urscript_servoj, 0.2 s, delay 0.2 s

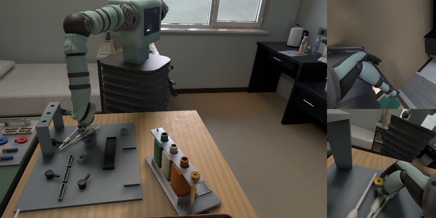R joints 23 96 -100 83 -55 71 20, 11 -551 902, -42 -7 -91, -15 99 0, 9, tips 13 24 104, 13 55 105, 5 37 58. L joints -48 27 -19 103 98 -9 71, 145 239 812, 82 -57 -10, -7 -27 96, 81, tips 13 10 103, 18 -89 104, 3 -90 105. Torso joints 396. Base. Camera 641 -1196 1469, -33 82 -47, 92 40 4
servoj([0.3962, 1.6675, -1.7489, 1.4449, -0.9542, 1.2471, 0.3479]) # right
rq_move(225) # right
set_thumb([0.013, 0.024, 0.104]) # right
set_index([0.013, 0.055, 0.105]) # right
set_middle([0.005, 0.037, 0.058]) # right
servoj([-0.8337, 0.4672, -0.3297, 1.7999, 1.7136, -0.1567, 1.2339]) # left
rq_move(0) # left
set_thumb([0.013, 0.010, 0.103]) # left
set_index([0.018, -0.089, 0.104]) # left
set_middle([0.003, -0.090, 0.105]) # left
set_torso([0.396])
set_base([0.000, 0.000, 0.0000])

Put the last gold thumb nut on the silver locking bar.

servoj([0.4241, 1.7788, -1.7383, 1.6881, -1.0034, 1.1484, 0.5090]) # right
rq_move(255) # right
set_thumb([0.015, 0.041, 0.098]) # right
set_index([0.015, 0.038, 0.099]) # right
set_middle([0.006, 0.037, 0.055]) # right
servoj([-0.8335, 0.4666, -0.3303, 1.7994, 1.7126, -0.1560, 1.2337]) # left
set_base([0.000, 0.000, -0.0002])
